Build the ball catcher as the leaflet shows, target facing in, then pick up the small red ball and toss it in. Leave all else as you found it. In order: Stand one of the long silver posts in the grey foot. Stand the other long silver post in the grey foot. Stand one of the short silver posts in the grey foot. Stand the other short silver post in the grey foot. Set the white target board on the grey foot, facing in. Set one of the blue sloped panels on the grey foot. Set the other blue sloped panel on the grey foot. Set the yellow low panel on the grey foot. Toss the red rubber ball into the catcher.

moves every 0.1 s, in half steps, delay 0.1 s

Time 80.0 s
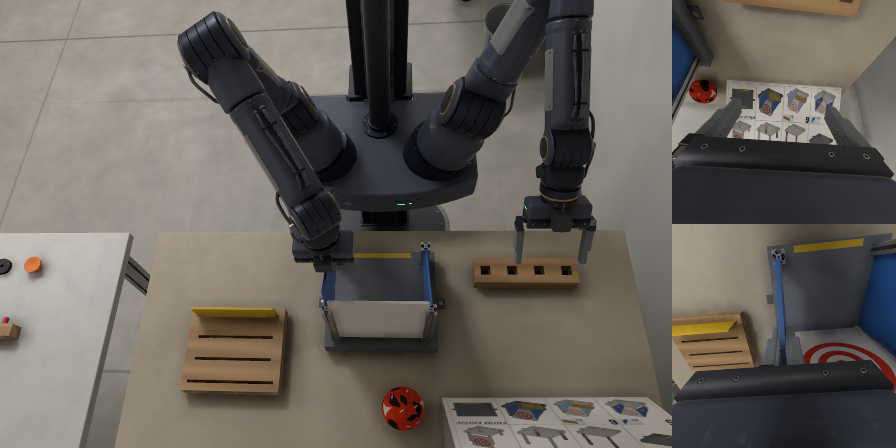C562 R471753360500600500600500496004e434655417 L578750358498582442600500496110e581656455

R498560501
R500572503
R500566503
R498556504
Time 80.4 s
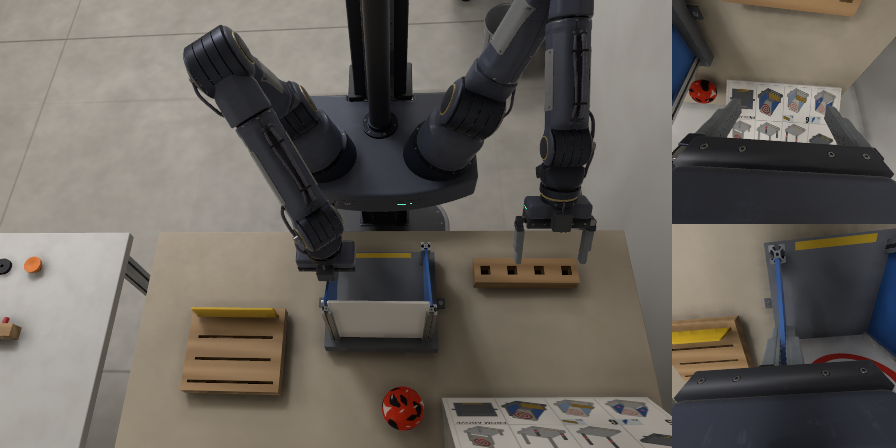C562 R471767359500600500600500496004e437658409 L578750358498582442600500496110e581656455

R498540504
R498520504
hold
hold
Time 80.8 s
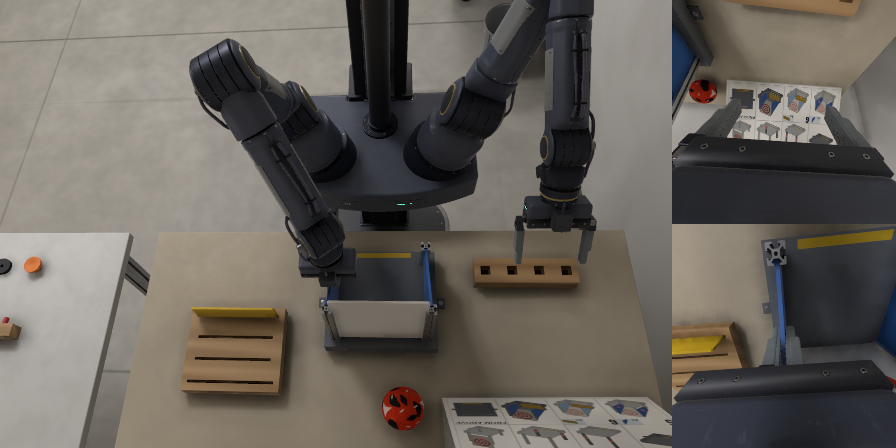C562 R471772360500600500600500496004e438659406 L578750358498582442600500496110e581656455

hold
R498502501500500500520
hold
hold
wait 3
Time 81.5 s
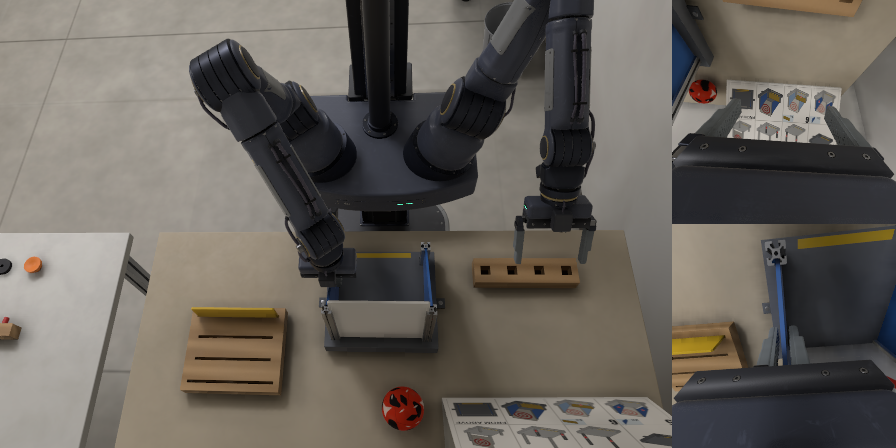C562 R470773360500600500600500496024e438660406 L578751358498582442600500496110e581656455

hold
hold
R500464503
R500430503
R498412501
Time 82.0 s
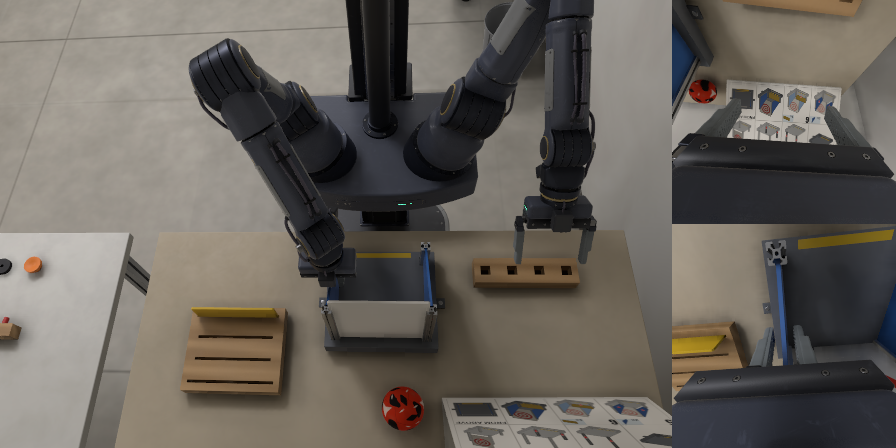C562 R471768360500600500600500496024e436657411 L578750357497582442600500496110e581656455

R496410501
R489422499502496499500
R479448500500492500500
R469474498500482500500
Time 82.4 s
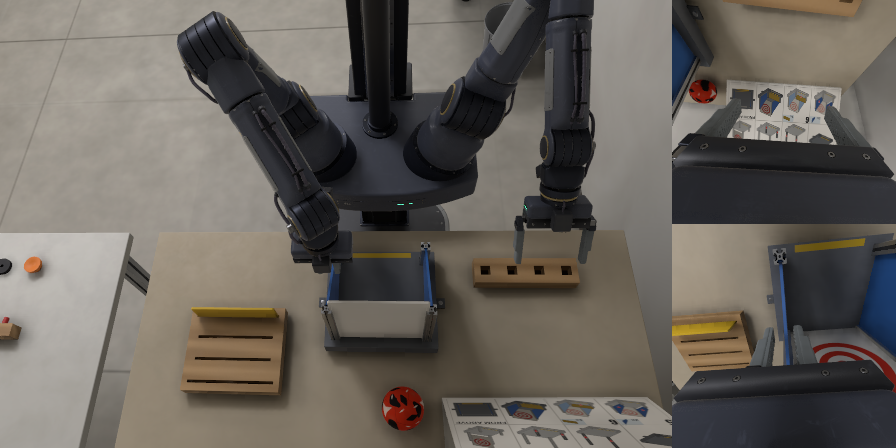C562 R469750359501600500600499498024e432655419 L578750358497582442600500496110e581656455

R463492497500470500500
R456506495501464502500
R452516496500462500500
R449522496500462500500
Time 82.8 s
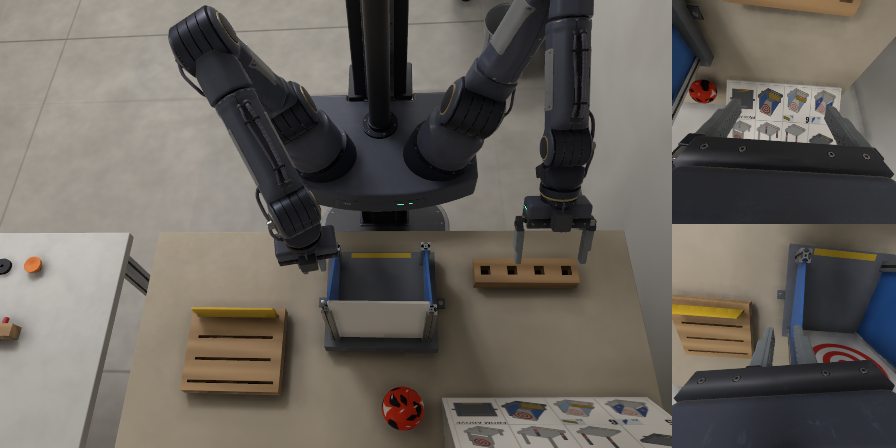C562 R461749358500600500598500520024e428655420 L578750358497582442600500496110e581656455

R448522495500462500500
R448522495500464500500
R448522495498464501500
R449520496498464501500
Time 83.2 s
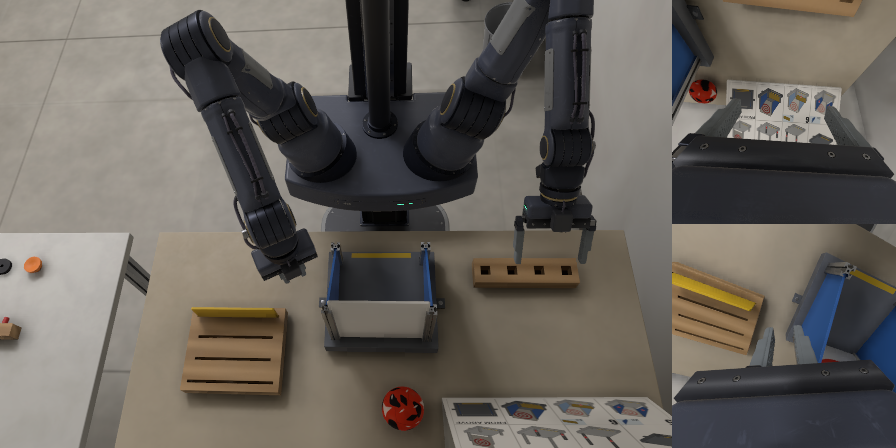C562 R449755357501600500589499546024e425657420 L578750358497582442600500496110e581656455

R449520496500464500500
R448522495500464500500
R449522493498462501500
R451520495498462501500
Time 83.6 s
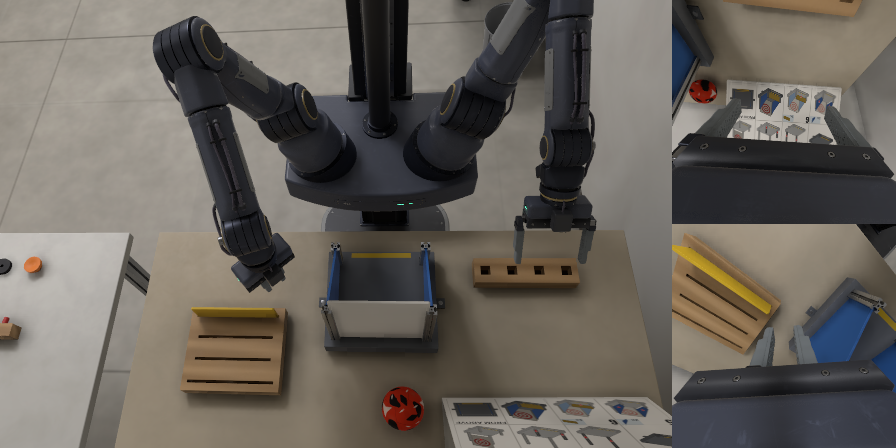C562 R438759355501600500573499569024e421658418 L578750358498582442600500496110e581656455

R449520496500464500500
R448522495500464500500
R448522495498464501500
R449520496498464501500
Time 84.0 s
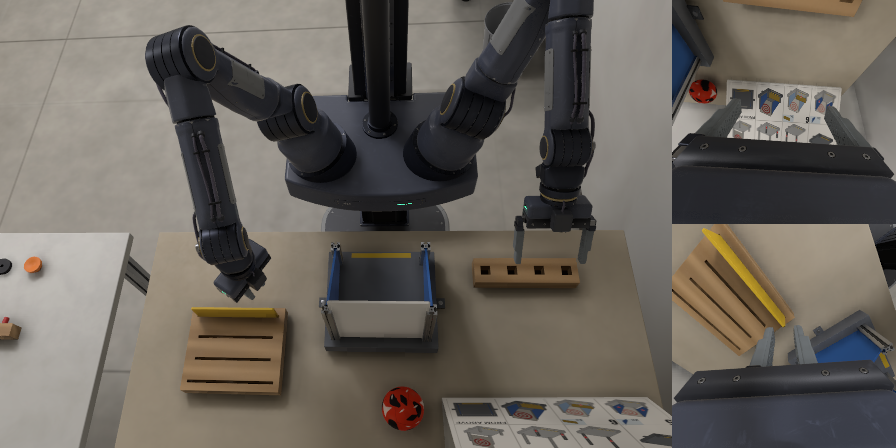C562 R427764353501600500551499586024e417661416 L578750358498582442600500496110e581656455

R449520496500462500500
R451520495500462500500
R451522495498464501500
R451522495498464501500
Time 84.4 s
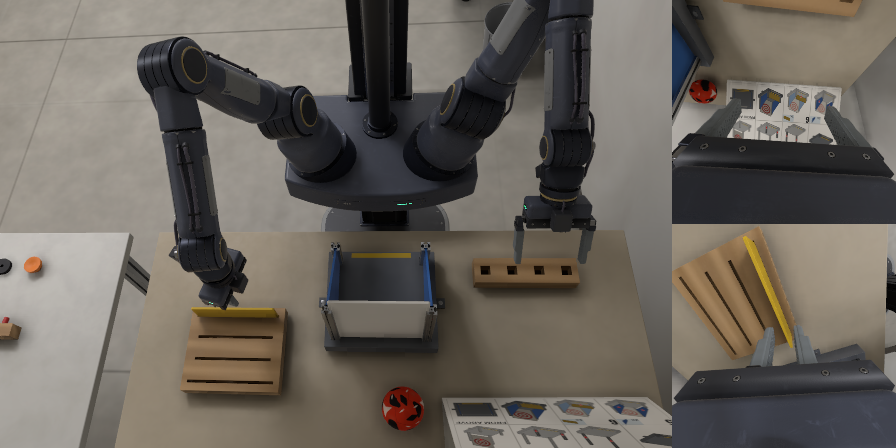C562 R417769352500600500525500597024e413664414 L578750358498582442600500496110e581656455

R455524497500466500500
R469532498500476500500
R484538500
R496524501
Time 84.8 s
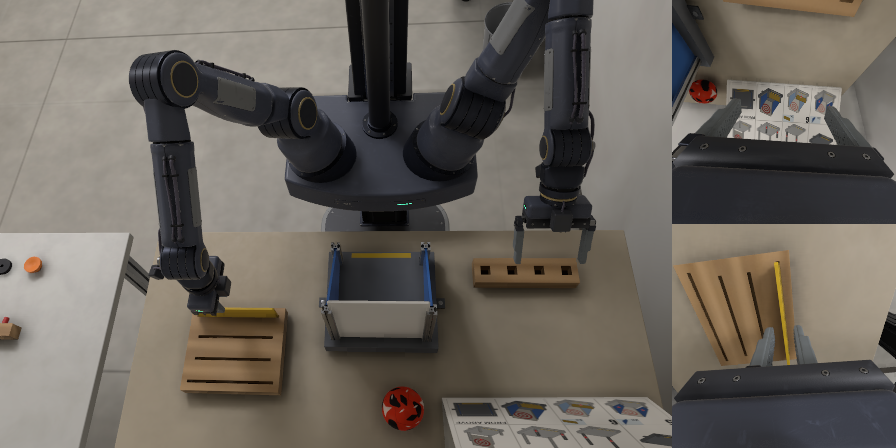C562 R408776351500600500505500600024e409667410 L578750358498582442600500496110e581656455

hold
hold
hold
hold
